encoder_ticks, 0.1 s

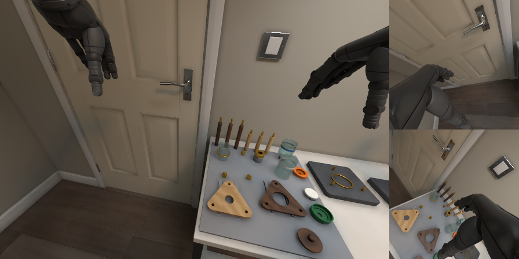R joints 27 125 30 106 120 -81 31, 402 -333 382, 0 0 -100, 100 0 0, 96, tips 15 -12 123, 21 106 124, 4 106 125, -13 107 122, -28 104 102. L joints 124 16 -53 77 64 -115 50, 570 80 382, 0 0 -100, -100 0 0, 96, tips 15 12 123, 21 -106 124, 4 -106 125, -13 -107 122, -28 -104 102. Torso joints 128. Base. Head -14 19. Camera 219 -24 477, 81 -23 -55, -23 -97 6
2351,3474,2385,3258,3418,1125,2396,96,15,-12,123,21,106,124,4,106,125,-13,107,122,-28,104,102,3458,2229,1442,2926,2777,739,2614,96,15,12,123,21,-106,124,4,-106,125,-13,-107,122,-28,-104,102,128,0,0,2048,1891,2262

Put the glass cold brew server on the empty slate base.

2355,3472,2384,3258,3420,1120,2396,96,15,-12,123,21,106,124,4,106,125,-13,107,122,-28,104,102,3460,2229,1443,2931,2778,736,2619,96,15,12,123,21,-106,124,4,-106,125,-13,-107,122,-28,-104,102,128,30,4,2097,1891,2262
